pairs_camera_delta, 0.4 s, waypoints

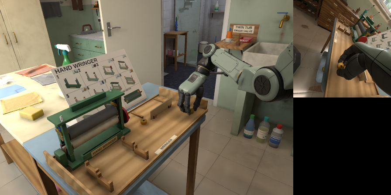R 200 53 888, 4 89 45, -87 25 -42, 21, tips 19 35 148, 31 74 150, 8 75 150, -14 50 72. Base. Camera 1282, -4 -89 -45

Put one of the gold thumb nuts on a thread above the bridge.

position x=-83 y=-55 z=-46 rotation rx=+0.3 ry=+3.9 rz=+1.8 grip=-15 thumb thumb_x=+2 thumb_y=+14 thumb_z=-4 index index_x=-1 index_y=-7 index_z=-2 middle middle_x=+0 middle_y=-5 middle_z=-2 ring ring_x=+0 ring_y=+1 ring_z=-4 | base forward=+0 left=+0 turn_left=+0.0
